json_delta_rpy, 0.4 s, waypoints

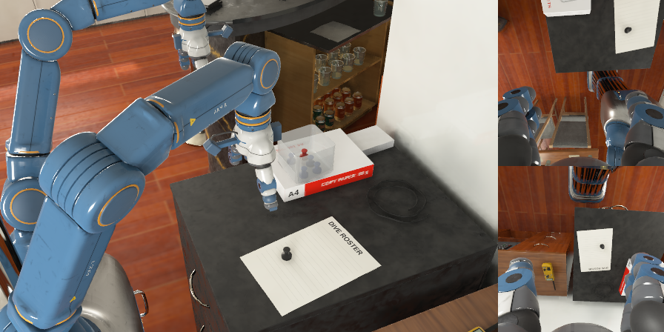R 443 -62 426, 0 0 -100, 0 100 0, 115, tips 0 -72 116, 15 70 117, -15 70 117. L 450 325 446, 0 0 -100, 0 -100 0, 109, tips 0 67 117, 15 -65 118, -15 -65 118. Camera 198 -733 1019, 26 74 -62, 93 -36 -4

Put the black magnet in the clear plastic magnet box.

{"right": {"position": {"x": 0.3, "y": -0.2, "z": -0.1}}, "left": {"position": {"x": 21.5, "y": -45.2, "z": -48.1}, "rotation": {"roll": 0.0, "pitch": 0.1, "yaw": -2.3}, "grip": 0.66, "thumb": {"thumb_x": 0.0, "thumb_y": -18.3, "thumb_z": -0.3}, "index": {"index_x": 0.0, "index_y": 17.8, "index_z": -0.2}, "middle": {"middle_x": 0.0, "middle_y": 17.8, "middle_z": -0.2}}}
